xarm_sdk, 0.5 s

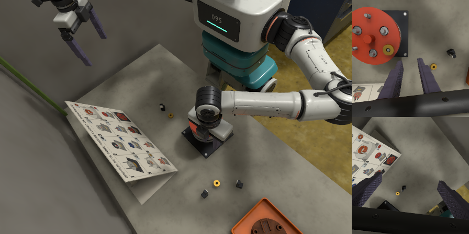R 541 -225 362, 0 0 -100, -82 -58 0, 128. L 454 262 159, -1 0 -100, -12 99 0, 33. Base. Camera 654 481 866, -22 -47 -86, -74 65 -16
right.set_servo_cartesian([540.6, -225.4, 362.3, -180.0, 0.1, -54.8])
right.set_gripper_position(850)
left.set_servo_cartesian([453.8, 261.9, 159.3, -179.8, -0.3, -173.0])
left.set_gripper_position(222)
base.move(0.0, 0.0, 0.0)

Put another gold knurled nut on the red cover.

right.set_servo_cartesian([540.7, -225.5, 362.2, -180.0, 0.1, -54.8])
left.set_servo_cartesian([486.6, 306.5, 123.1, -179.9, 0.2, -123.1])
